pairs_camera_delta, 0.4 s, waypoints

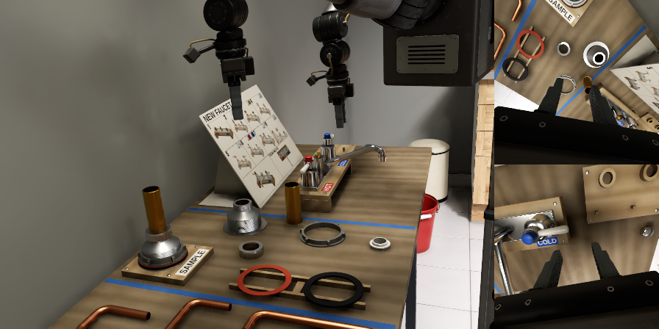R 291 -133 1493, 15 94 31, 31 -34 89, 48. L -21 -115 1051, 10 94 33, -8 -32 94, 42. Base. Camera 553, -10 -94 -33

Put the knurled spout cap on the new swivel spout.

R: position x=+90 y=+2 z=+123 rotation rx=+0.4 ry=-4.2 rz=+0.5 | L: position x=+0 y=+0 z=+0 | base forward=+0 left=+0 turn_left=+0.0
